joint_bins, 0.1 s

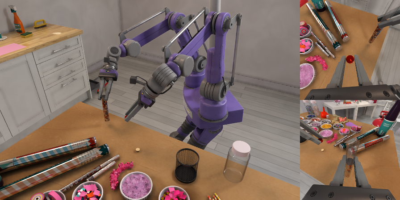R joints -30 26 100 47 49 113, 526 292 164, 23 81 -55, 96 -27 0, 21. L joints 43 -3 103 37 63 123, 417 423 147, 61 -8 -79, -9 -100 3, 26. Torso joints 299. Camera 401 1168 712, -9 -83 -55, -99 11 -1

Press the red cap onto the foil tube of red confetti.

128 128 128 128 128 128 0 123 127 118 135 130 118 0 128
